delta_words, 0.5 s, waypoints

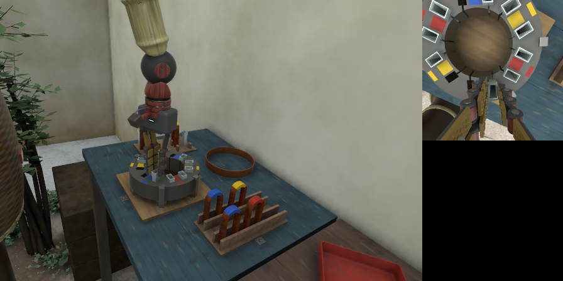R -113 390 623, 0 100 0, 90 0 -44, 15. Base. Camera 509, 4 42 91, 99 -10 0

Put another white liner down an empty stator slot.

R down 18 tipaway 0 open 15 B501500500
